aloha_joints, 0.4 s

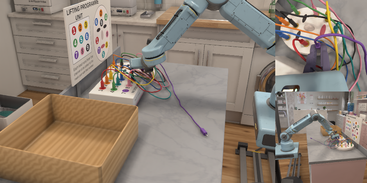R joints 12 51 35 97 -121 86 -71, 673 -41 78, 40 -71 -58, -87 -49 0, 11. Torso joints 506. Base. Camera 341 1142 554, 26 -86 -44, -96 -29 0
[0.215, 0.891, 0.605, 1.693, -2.112, 1.509, -1.242, 0.15, 0.506, 0.000, 0.000, 0.000]

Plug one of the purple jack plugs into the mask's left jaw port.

[0.231, 0.898, 0.594, 1.671, -2.115, 1.485, -1.258, 0.00, 0.506, 0.000, 0.000, 0.000]
